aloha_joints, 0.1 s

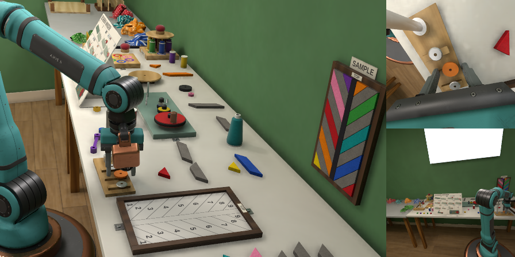R joints 62 -19 129 0 70 54, 238 -340 31, 0 0 -100, 89 -45 0, 55. Base. Camera -343 -1340 690, 58 71 -41, 79 -60 8
[1.090, -0.328, 2.243, 0.000, 1.229, 0.944, 0.50, 0.000, 0.000, 0.000]

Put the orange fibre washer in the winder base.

[1.092, -0.331, 2.245, 0.005, 1.223, 0.949, 0.14, 0.000, 0.000, 0.000]
